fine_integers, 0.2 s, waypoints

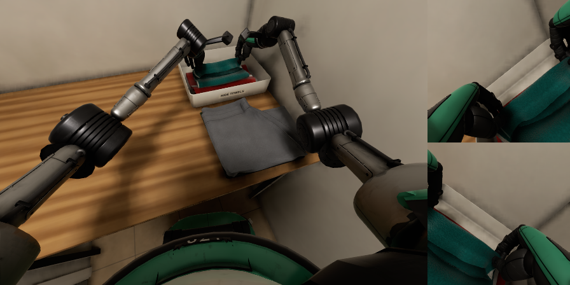R 765 -202 85, 20 14 -97, 94 24 23, 0, tips 17 45 122, 18 60 126, 4 59 125, -12 53 121, -28 54 109. L 730 -25 84, 22 -5 -97, -97 -7 -22, 2, tips 18 -43 123, 20 -61 126, 5 -58 126, -13 -51 122, -28 -54 109. Base. Head -7 49. Camera 151 -9 432, 51 -8 -86, -12 -99 2
76502,-20201,8502,18601,24104,3542,0,1661,4548,12154,1805,6029,12580,382,5883,12482,-1242,5268,12126,-2790,5437,10909,73041,-2494,8447,-21938,20583,-2998,170,1817,-4308,12292,2032,-6125,12649,475,-5831,12559,-1273,-5137,12159,-2804,-5386,10916,0,0,0,-1194,8515

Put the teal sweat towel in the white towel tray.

76865,-20146,7903,18558,24059,3565,0,2086,7584,10260,1962,3673,11561,504,4768,11940,-1243,5263,12127,-2786,5433,10909,73404,-2311,7848,-21939,20550,-3051,0,2093,-7765,10237,1955,-3447,11451,497,-4621,11982,-1268,-5194,12143,-2797,-5429,10917,-14,1,0,-1186,8517
